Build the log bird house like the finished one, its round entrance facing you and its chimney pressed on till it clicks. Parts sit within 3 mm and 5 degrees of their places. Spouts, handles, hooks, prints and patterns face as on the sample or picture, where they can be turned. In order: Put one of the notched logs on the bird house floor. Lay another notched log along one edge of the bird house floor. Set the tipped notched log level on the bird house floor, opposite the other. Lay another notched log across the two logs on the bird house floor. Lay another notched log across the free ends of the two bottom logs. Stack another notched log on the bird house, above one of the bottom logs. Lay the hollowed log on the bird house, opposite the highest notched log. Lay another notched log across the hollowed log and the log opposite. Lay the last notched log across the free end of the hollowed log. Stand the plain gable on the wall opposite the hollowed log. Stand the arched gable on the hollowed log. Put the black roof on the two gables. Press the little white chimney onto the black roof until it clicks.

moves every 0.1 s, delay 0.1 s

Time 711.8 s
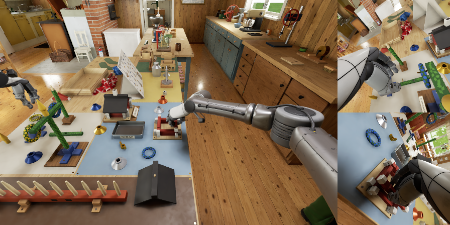C538 R510643406501592540400504494013t516536634i525566635m507565635r489546560e588573323 L350595384508600500531497405027t515471634i525427636m506428636r489457571e353535270 E500538

L463521474500483498500
L464522475501483497500
L463521475501483497500
L463521473500482498500
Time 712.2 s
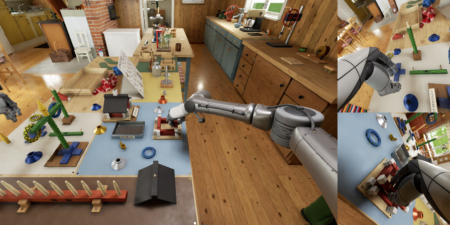C538 R511643406501592540400504494013t516536634i525566635m507565635r489546560e588573323 L333605374512599503554496416027t515471634i525427636m506428636r489457571e350537263 E500538

L465521471501482498500
Rt501514496 L466522468501483498500
L466521466502483499500
L468520465502483499500
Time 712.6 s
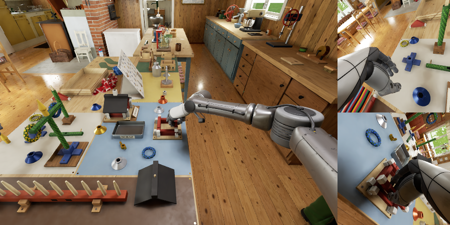C538 R511643406501592540400504494013t516536634i525566635m507565635r489546560e588573323 L317616362515599507574494433027t515471634i525427636m506428636r489457571e348538256 E500538

L469521464502483499500
L469521463502483499500
L470521464502483499500
L469521464502483499500e499504496
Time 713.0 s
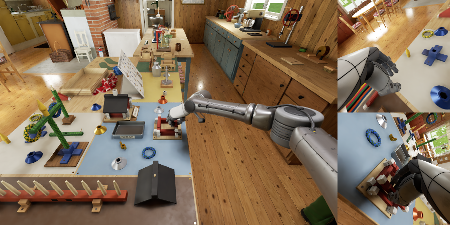C538 R511643406501592540400504494013t516536634i525566635m507565635r489546560e588573324 L302625347514598514589494455027t515471634i525427636m506428636r489457571e347538250 E500538

L469521464502483499500e499505499
L470521464502483499500
L470521464502483499500
L472522466502484499500
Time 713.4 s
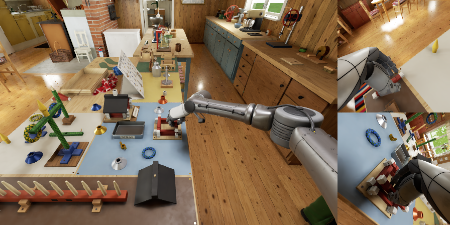C538 R511644406501592540400504494013t516536634i525566635m507565635r489546560e588573324 L288636332512597521597493479027t515471634i525427636m506428636r489457571e346540248 E500538

Rt501514496 L476522472502487499500
Rt501514496 L486520483501492500500
Rt501514496 L496516493
Rt501514495 L500508497
